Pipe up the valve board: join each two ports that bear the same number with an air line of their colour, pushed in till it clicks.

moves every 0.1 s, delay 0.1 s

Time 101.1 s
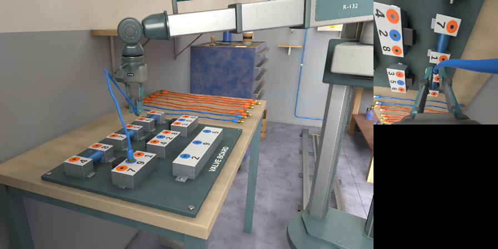C520 R462562456499600503402499517013e485503458

R543490475481513504500
R543491475481512505500
R543491475482512506500
R543492475482512506500
R543494475482512507500
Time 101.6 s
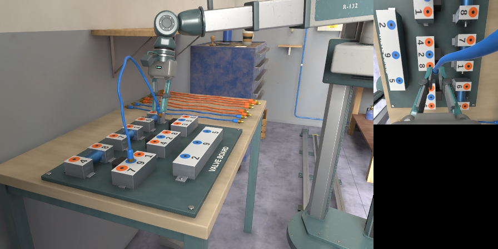C520 R482558445489596475407499537013e510501462

R542496475482512508500
R541498475483512509500
R539502475483512509500
R536509476484512509500
R531516477486510509500
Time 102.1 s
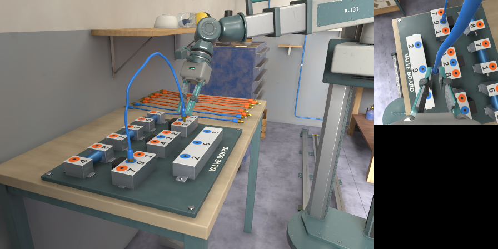C520 R500557433470584454416500554013e538504463

R523521483490508507500
R514522489493505505500
R507516495
hold
hold
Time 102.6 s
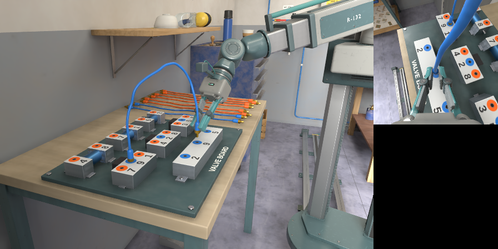C520 R508565427459574448421500562013e555516462

R500501500500500500500
hold
R500501500
R500505500
R500510500
R500511500
